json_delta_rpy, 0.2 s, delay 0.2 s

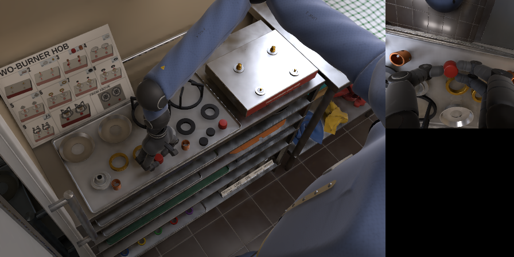R 623 63 32, 1 1 -100, 6 100 1, 23, tips 0 -23 158, 15 23 160, -15 22 160. Base. Camera 143 457 1229, 34 -40 -85, -71 -70 4

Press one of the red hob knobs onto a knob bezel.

{"arm": {"position": {"x": 0.2, "y": -0.4, "z": 1.0}, "grip": 0.05}}
